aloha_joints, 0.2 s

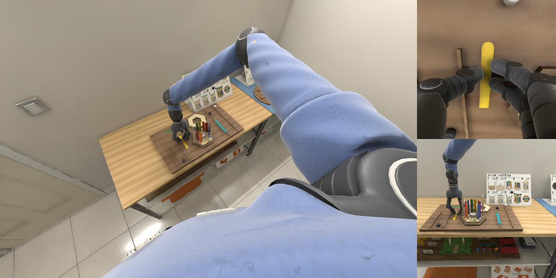R joints 87 18 -124 89 -55 -2 -121, 746 -53 43, -2 0 -100, 22 -97 0, 7, tips 0 -16 177, 15 14 178, -15 14 178. Torso joints 873. Base. Head -20 55. Camera 126 -29 898, 53 -19 -82, -34 -94 0
[1.520, 0.306, -2.167, 1.556, -0.963, -0.030, -2.115, 0.05, 0.000, -0.016, 0.177, 0.015, 0.014, 0.178, -0.015, 0.014, 0.178, 0.873, 0.000, 0.000, 0.000, -0.346, 0.962]

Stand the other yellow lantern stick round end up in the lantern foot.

[1.520, 0.306, -2.168, 1.558, -0.964, -0.031, -2.113, 0.05, 0.000, -0.017, 0.176, 0.015, 0.014, 0.178, -0.015, 0.015, 0.178, 0.873, 0.000, 0.000, 0.000, -0.344, 0.961]
